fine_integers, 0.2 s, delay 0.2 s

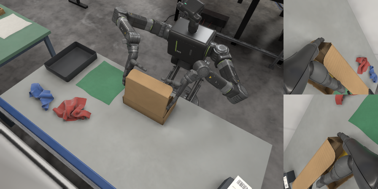R 572 -87 1073, 30 90 -32, 57 -44 -69, 96, tips 20 -13 123, 26 144 97, 4 154 102, -17 146 96, -42 124 84. L 572 83 1073, 34 -89 -32, -56 -46 69, 96, tips 20 13 123, 27 -143 96, 5 -154 102, -17 -146 96, -37 -124 84. Base. Camera 1175 321 1883, -50 -31 -80, -56 83 3
57208,-8732,107330,-19220,-4162,-7195,9600,2015,-1269,12296,2642,14358,9664,448,15356,10165,-1653,14615,9582,-4162,12425,8362,57198,8346,107319,19290,-3828,7494,9600,1997,1287,12293,2672,-14330,9647,515,-15360,10191,-1732,-14577,9612,-3673,-12439,8416,0,0,0

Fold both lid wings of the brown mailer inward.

55950,-8741,106753,-18963,-4487,-7792,9600,1993,-1233,12339,2717,14393,9669,443,15367,10120,-2095,13967,10251,-3855,12429,8408,55932,8274,106743,19040,-4210,8053,9600,1992,1263,12292,2665,-14334,9641,164,-15351,10066,-1836,-14116,10158,-4026,-12351,8400,7,15,2
